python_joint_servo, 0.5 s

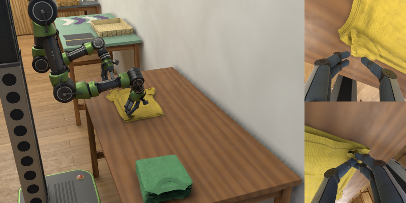R joints 3 0 100 26 -86 155, 437 -179 33, -38 13 -92, -82 -51 26, 0, tips 0 -5 146, 12 7 148, -12 0 147. L joints -3 -13 122 36 -89 121, 396 136 89, 0 -1 -100, 38 -93 1, 26, tips 0 22 146, 12 -21 146, -12 -21 147. Torso joints 671. Base. Camera 62 -1770 876, 27 86 -43, 95 -31 -3
right.servo_j([0.061, 0.000, 1.737, 0.458, -1.503, 2.698])
right.gripper.move(0.000)
right.move_thumb(0.000, -0.005, 0.146)
right.move_index(0.012, 0.007, 0.148)
right.move_middle(-0.012, 0.000, 0.147)
left.servo_j([-0.061, -0.230, 2.124, 0.624, -1.547, 2.114])
left.gripper.move(0.026)
left.move_thumb(0.000, 0.022, 0.146)
left.move_index(0.012, -0.021, 0.146)
left.move_middle(-0.012, -0.021, 0.147)
torso.move(0.671)
base.move(0.000, 0.000, 0.000)

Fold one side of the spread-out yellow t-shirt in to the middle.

right.move_thumb(0.000, 0.011, 0.138)
right.move_index(0.012, -0.009, 0.141)
right.move_middle(-0.012, -0.011, 0.141)
left.servo_j([-0.120, -0.306, 2.141, 0.506, -1.340, 2.325])
left.gripper.move(0.023)
left.move_thumb(0.000, 0.021, 0.145)
left.move_index(0.012, -0.019, 0.147)
left.move_middle(-0.012, -0.019, 0.147)
